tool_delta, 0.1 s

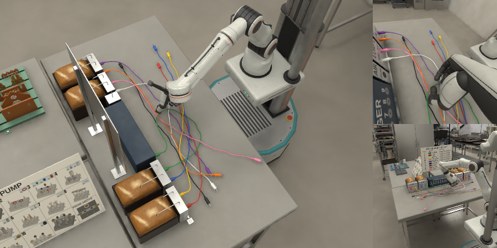R -61 1516 982, -40 91 -13, 27 25 93, 9, tips 24 45 155, 25 89 157, 9 62 105, -14 57 94, -30 56 85. Base. Camera 1583, 3 86 51, 100 -4 0

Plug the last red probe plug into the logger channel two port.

R513530500488504513499t500500500i500499500m500500500r500500500l500500500 B500500500
